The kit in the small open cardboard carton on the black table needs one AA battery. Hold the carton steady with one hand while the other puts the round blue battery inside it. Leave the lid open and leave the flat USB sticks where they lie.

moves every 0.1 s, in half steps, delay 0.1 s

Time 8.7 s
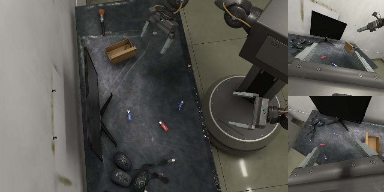C567 R498779422456574450432509573110e532733517 L574785353404514525523487596110e674803290

hold
R492506512500502500500
R478514530502506500500
R462528550502508500500e502546528
R452540564504510502460e518538536
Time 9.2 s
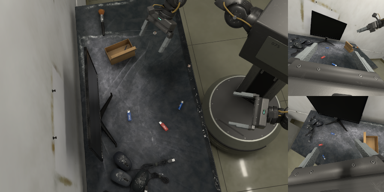C567 R495781425455575451434509574110e532736519 L574785353404514525523487596110e674803290

R446552572504512502460e524540540
R446562576504514502460e528540540
R448570574504514502460
R448578572504514502469
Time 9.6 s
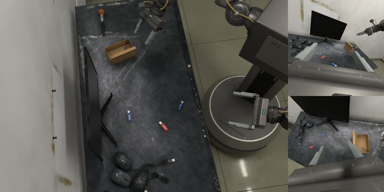C567 R485791439451575456440507579060e535744526 L574785353404514525523487596110e674803290

R450582570504512500500
R452584566504512500500
R456588564504512502500
R458590558504510502500
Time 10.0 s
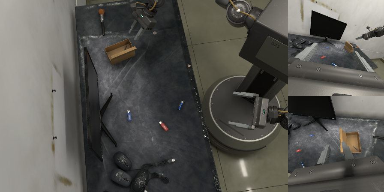C567 R475808452447576462446504584036e540750532 L574785353404515525523487596110e674803290

R460592556504510502500
R460592556502510502500
R462594554502510502500
R462596552502508502500
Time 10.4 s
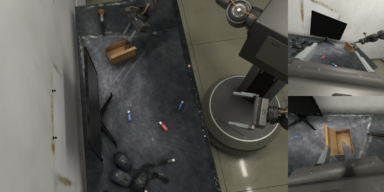C567 R467826463444576467452502588036e541755534 L574785353404515525523487596110e674803290

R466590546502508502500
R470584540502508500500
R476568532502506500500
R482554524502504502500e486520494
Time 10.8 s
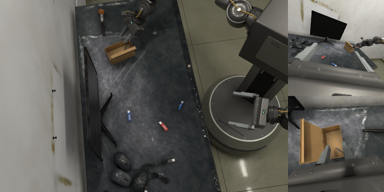C567 R460843471443577471456501590036e538759533 L574785353404515525523487596110e674803290

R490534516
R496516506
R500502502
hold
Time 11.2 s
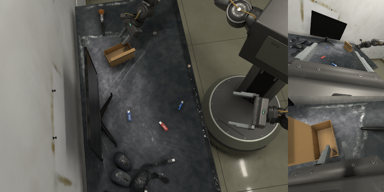C567 R458849474442576473458500591036e535762532 L574785353404515525523487596110e674803290

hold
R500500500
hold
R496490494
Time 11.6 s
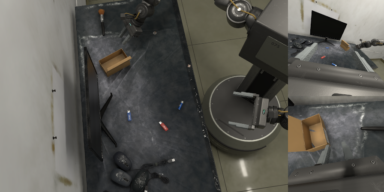C567 R458849474441576473458500591036e536762532 L574785353404514525523487596110e674803290

R492472486500498500500
R480466466500492500500
R468476444500486500500
R464508436500484498500
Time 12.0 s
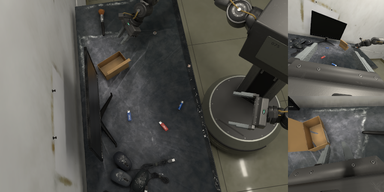C567 R456845470442576471455500589036e535761531 L574785353404514525523487596110e674803290

R468544448500488498500
R476562466
R478558478500498502464
R482540486
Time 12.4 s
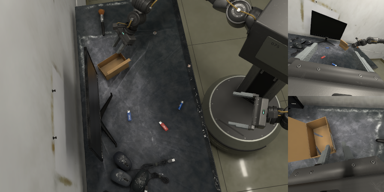C567 R450853460445577467449500586036e526766524 L574785353404515525523487596110e674803290

R486526490
R492516494
hold
hold
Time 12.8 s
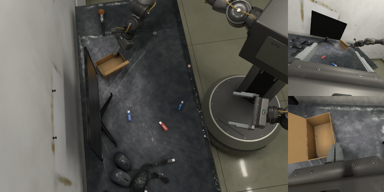C567 R447857459445576467448500586001e522769520 L574785353404515525523487596110e674803290

hold
hold
R508490496 L498484498498502498500
R518480492 L494466494496506498500
R532470486 L492448490496508496500
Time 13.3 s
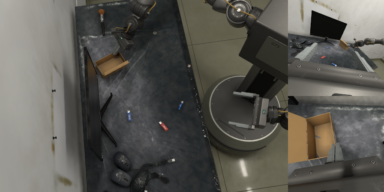C567 R448857459445577467448500586000e522769520 L574785353404515525523487596110e674802290

R548472480 L490444488494512494500
R564472468e518496518 L488434484492514494500
R574476458500498500500e518496516 L484430480490516492500
R584476444500490500500 L480432478490520492500
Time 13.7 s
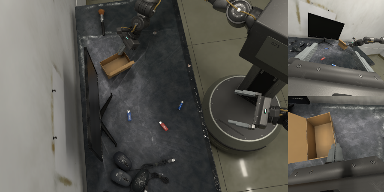C567 R456852455445577467449500586000e525767523 L572774351407519531530490595110e673788287

R588480436500482498500 L478440476488522490500
R580482430500472498500 L476458474486524488500
R566486430500464500500 L476476472486524488500
R552490432500458500500 L478500474488524490500
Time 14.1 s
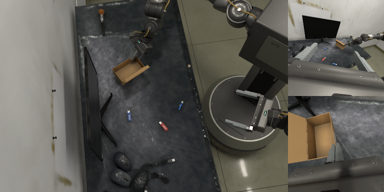C567 R473848443449577462440500580000e526766524 L568762346414528542543495590110e670775286

R544492434500458500500 L478522474488524490500
R542494432500458498500 L478544472486522490500
R540496430500458498500 L478560472486522488500
R538496426498460500500 L480572474488520490500
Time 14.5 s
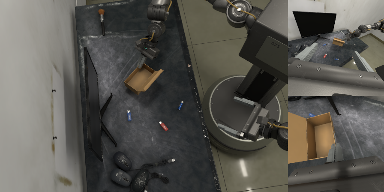C567 R482846430461577449420499560000e523767522 L563765341424538553557499582110e667770287

R536498424498460500500 L482580478490518490500
R538498420498460500500 L484584480490516492500
R536498418500458500500 L486584482492516494500
R536500414500458500500 L488586482492514494500
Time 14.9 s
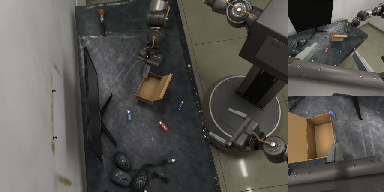C567 R490846416476577440407500536000e518771515 L560780336434547559567500574110e663772289

R536502414500460500500 L490586484492512494500
R536502412500460500500 L490584486492510494500
R538504412500460500500 L490584486494510494500
R538504410500458500500e458528418 L490584486494510494500
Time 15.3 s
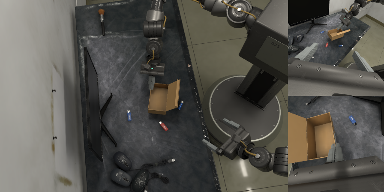C567 R497846399494577436400500509000e509777504 L557797333442552562573501568110e659775290

R540506410500460500500e460522410 L492584486494510494500
R540506408500460500500 L492584488494510496500
R544510408500460500500 L492586488494510496500
R546512406500460500500 L492584488494508496500
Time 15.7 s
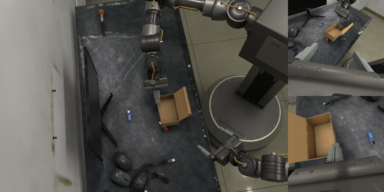C567 R505847382511577437402500482000e502782486 L556813330448557564578501562110e655779292

R548514406500462500500 L492584488494508496500
R550516412500466500500 L494584490496508496500
R552518418500474500500 L494584490496508496500
R548520430500482500500 L494582490494506496500
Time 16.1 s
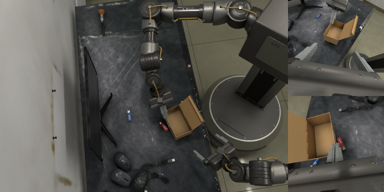C567 R514850364527577442410500457000e498787465 L554830328454560565582501557110e649783295

R542520442500488500500 L494576492494506496500
R534522458 L496566492496506498500
R528522470 L496556494496504498500
R518520482 L496544494498504498500
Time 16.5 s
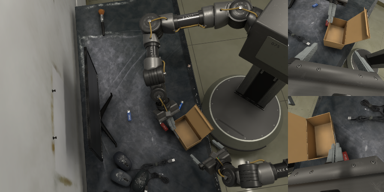C567 R523854352533577445414500448000e498791451 L553845326458563566585500553110e642786300

R510514490498500500500 L498536498498502498500
R502508498 L498520498
L500510498498500500500
hold
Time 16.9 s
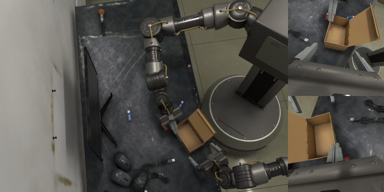C567 R526858349533577445414500448000e499793449 L552852326460564566585500552110e639789303

R502500500
hold
R500500500500500500536
R500500500
hold
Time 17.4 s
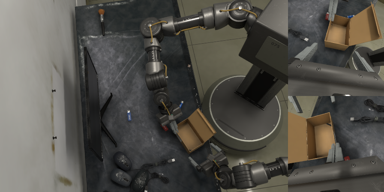C567 R526858350533577445414500448000e499793449 L552852325460564565586500552110e639789303

hold
hold
hold
hold
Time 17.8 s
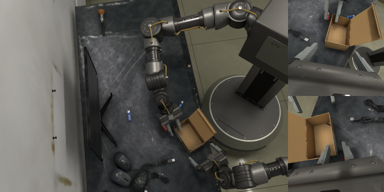C567 R526858350533577445414500448037e499793449 L552852325460564565586500552110e639789303

hold
R500492502 L496506506
R496476506 L492520516
R492452514 L486532526
R490432522 L482538532
R494428530502508500500 L482536532
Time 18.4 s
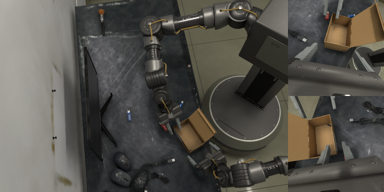C567 R525853351533577445414500448037e498791450 L551856328460564566586500552110e637791305

R500442536506520500500 L484532530
R506460540508532500500 L488524520
R512478542510538500500e498474536 L492516514
R516490544510540500500e500482526 L496510510500500500472
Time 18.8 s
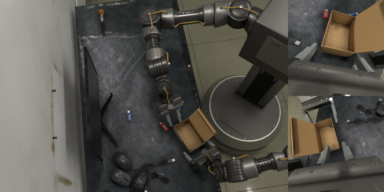C567 R524842357526578443409501459037e497785457 L548862333460564566586500552110e633795309

R516498544510540500500e500486520 L498506504
R514504544510542500514
R514510546510542500500
R516516546510540500500
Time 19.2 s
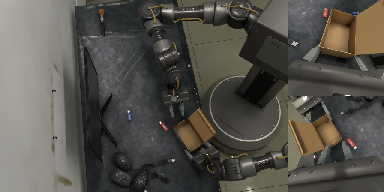C567 R527841366510582443401502486038e497782462 L547863335461564566586500552085e632796310

R516522546510540500500
R516528546510540500500 L500500500500500500496
R516534546510542500500
R514538544510540500500e498486450
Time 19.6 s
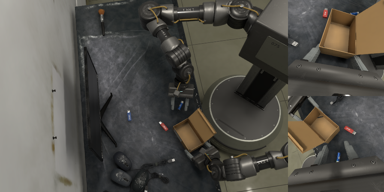C567 R530845375495585448401503513051e497782460 L547863335461564566586500552085e632796310

R514540542510536500500e500480442
R512536536508530500500e502480444
R510530528508524500500e500488446
R506520520506516500500e502490460
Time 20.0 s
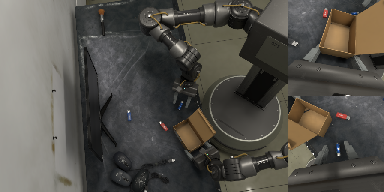C567 R532852383483588455407501537051e497779451 L547863334461564566586500552085e632796310

hold
hold
hold
R500518498e502506498
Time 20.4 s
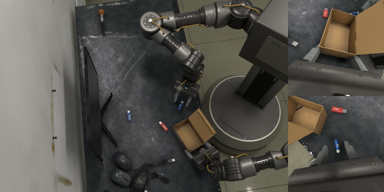C567 R533855386480589459410500543051e497778446 L547863335461564566586500552085e632796310

R500536498e502512500
R500544498e500522504
R498538498498500500460
R500530498498500500460
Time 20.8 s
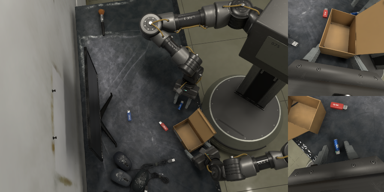C567 R533861385480589459410500543051e497780445 L547864335461564566586500552085e632796310

R500520498500500500460
R500510500500500500466
hold
hold
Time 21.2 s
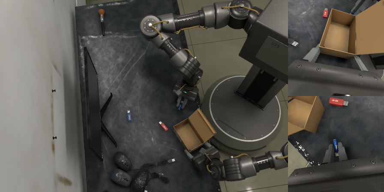C567 R533865385480589459410500543014e497784447 L547863335461564566586500552085e632796310

hold
hold
R502480494500498500495
R502460490500496500500
R504444478500488498500
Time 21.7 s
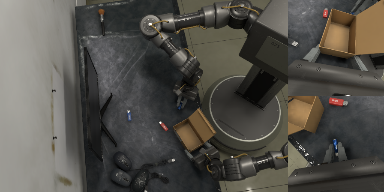C567 R533864385480589459410500543013e497784447 L547863335461564566586500552085e632796310

R504442468500480498500
R506440454500472496500
R508442446500464494500
R510446438500460492500
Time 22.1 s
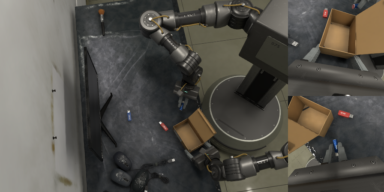C567 R534853379487589457405501532013e497776447 L547863335461564566586500552085e632796310

R510450436500460492500e500474490
R510456436500460492500e502476482
R510462436500460494500e502480476
R510472440498460494500
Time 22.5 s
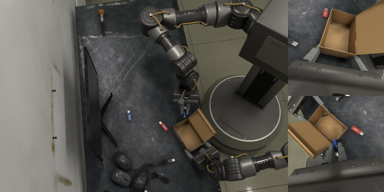C567 R536843367503590456400506506013e497771445 L547863335461564566586500552085e632796310

R508480444498462494500
R508492452500462492500
R508502458500460492500
R508516466500460492500
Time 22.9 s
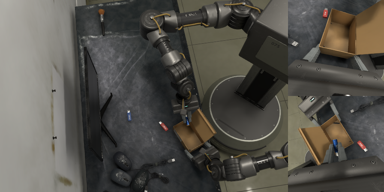C567 R538839356518589459403511479013e498770439 L547864335461564566586500552085e632796310

R508528472500462494500
R506554478500468496500
R504574482500478496500
R502582490500488498500
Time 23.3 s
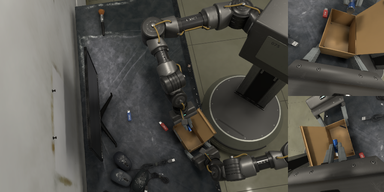C567 R539844350532588466412515455013e499774432 L547863335461564566586500552085e632796310

R500574496
R500560500
R500542500
R500530500
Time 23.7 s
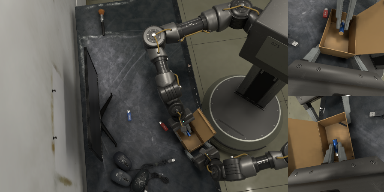C567 R539859349535588468415516451013e501782429 L547863335461564566586500552085e632796310

R500520500
hold
hold
R500500500
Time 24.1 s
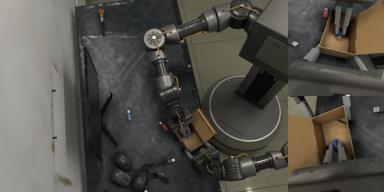C567 R539863349535588467414516451013e501785429 L547864335461564566586500552085e632796310

hold
hold
R500500500500500500510
hold
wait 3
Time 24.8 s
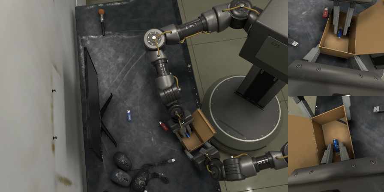C567 R539864349535588467414516451023e501785429 L547864335461564566586500552085e632796310

hold
R500490500
R500472500
R496452498496500500500e494466510
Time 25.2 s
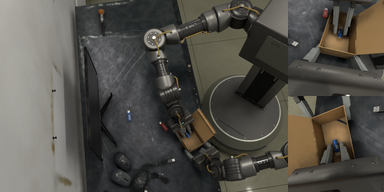C567 R539863349535588467414516451023e501785429 L547864335461564566586500552085e632796310

R490438498492500500500e492462522
R474430498486502502513
R458426502480502502500
R448446504472502502500
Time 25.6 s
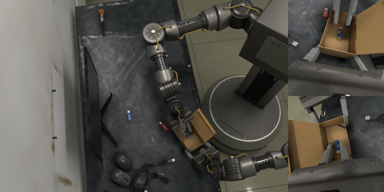C567 R537852348534586463414513450024e499779433 L547863334461564566586500552085e632795310

R448480506468502504500
R462520502472502504500
R482546492482500502500
R500554482
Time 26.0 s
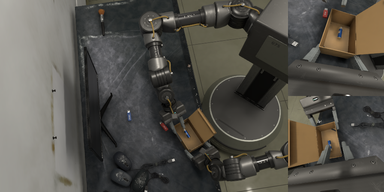C567 R528847349532578447413502450036e497780446 L547863335461564566586500552085e632795310

R508548478498500500500
R510534482500502500464
R508522486
R506512492500500500500
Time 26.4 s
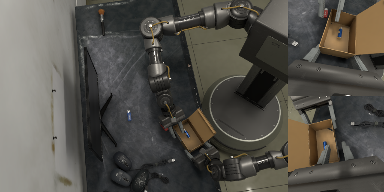C567 R528856346532577444413500450035e498786444 L547864334461564566586500552085e632795310

hold
hold
hold
hold
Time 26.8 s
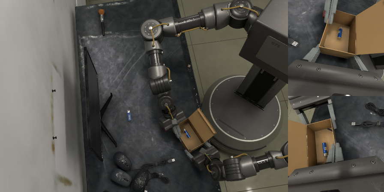C567 R529858345532577444413500450000e498787443 L547864335461564566586500552085e632795310

hold
L500500500500500500525
hold
hold
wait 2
